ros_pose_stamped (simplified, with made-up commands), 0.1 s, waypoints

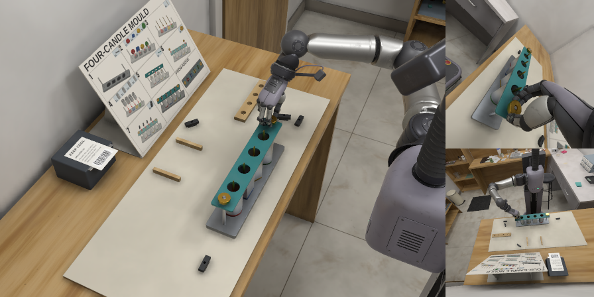R 439 -222 126, 0 -2 -100, 26 97 -2, 22, tips 11 21 104, 20 55 105, 5 56 105, -8 36 47. Base. Camera 123 739 1063, 30 -63 -72, -90 -43 0
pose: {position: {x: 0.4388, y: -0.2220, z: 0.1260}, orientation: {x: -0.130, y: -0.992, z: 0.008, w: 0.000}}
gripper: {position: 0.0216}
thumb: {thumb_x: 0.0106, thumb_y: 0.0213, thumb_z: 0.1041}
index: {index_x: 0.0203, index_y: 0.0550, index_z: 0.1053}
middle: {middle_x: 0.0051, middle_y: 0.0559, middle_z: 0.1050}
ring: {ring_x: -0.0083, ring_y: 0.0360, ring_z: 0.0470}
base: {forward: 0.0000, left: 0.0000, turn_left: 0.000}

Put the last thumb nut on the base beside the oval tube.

pose: {position: {x: 0.4393, y: -0.2216, z: 0.1254}, orientation: {x: -0.596, y: -0.803, z: 0.002, w: 0.000}}
gripper: {position: 0.0080}
thumb: {thumb_x: 0.0154, thumb_y: 0.0455, thumb_z: 0.0948}
index: {index_x: 0.0184, index_y: 0.0418, index_z: 0.1004}
middle: {middle_x: 0.0044, middle_y: 0.0450, middle_z: 0.1003}
ring: {ring_x: -0.0083, ring_y: 0.0352, ring_z: 0.0469}
base: {forward: 0.0001, left: 0.0000, turn_left: 0.000}
